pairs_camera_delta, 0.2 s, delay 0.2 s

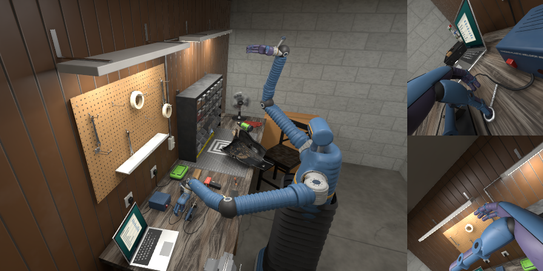R 355 -565 1560, -63 40 -67, -77 -39 49, 116, tips 15 -27 139, 23 111 142, 6 111 142, -11 112 137. L -177 567 1742, -16 93 33, 46 -23 86, 56, tips 15 -6 144, 24 -77 142, 6 -78 142, -9 -31 71. Camera 1331, 1 -89 -46

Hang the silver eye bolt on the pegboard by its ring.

R: position x=-1 y=+0 z=+1 | L: position x=+7 y=-17 z=+34 rotation rx=+0.5 ry=-0.5 rz=+1.0 grip=+1 thumb thumb_x=+0 thumb_y=+1 thumb_z=+0 middle middle_x=+0 middle_y=+0 middle_z=+0 ring ring_x=+0 ring_y=-1 ring_z=+0
